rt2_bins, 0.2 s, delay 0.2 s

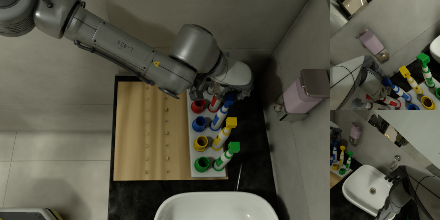R 619 61 389, 0 0 -100, 100 0 0, 104, tips 9 -10 133, 25 112 135, 7 113 135, -11 113 131. L 821 467 232, 6 0 -100, -100 -2 -6, 9, tips 16 -33 133, 16 -68 135, 7 -48 68, -11 -47 60. Camera 622 135 926, 4 39 -92, 100 0 5

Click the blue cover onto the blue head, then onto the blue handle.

0 128 128 128 128 128 128 0 128 128 128 128 128 128 128 128 128 128 128 128 128 128 128 128 128 128 221 127 132 128 128 125 128 128 128 129 128 128 128
